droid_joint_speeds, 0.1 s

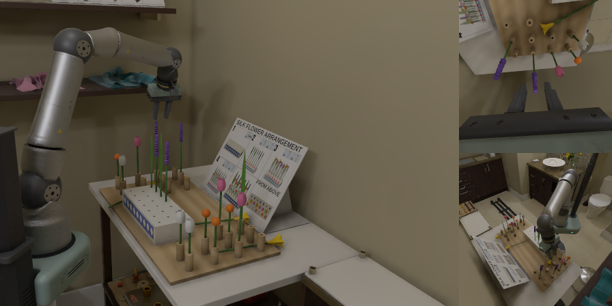R joints 17 15 -7 89 24 69 -75, 555 -133 289, 26 26 -93, -70 72 0, 32. Torso joints 490. Camera -920 -733 670, 93 21 -31, 24 -97 4

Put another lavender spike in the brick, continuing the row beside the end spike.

[-0.12, 0.23, 0.09, 0.11, 0.03, -0.39, 0.06, 0.71, 0.000]
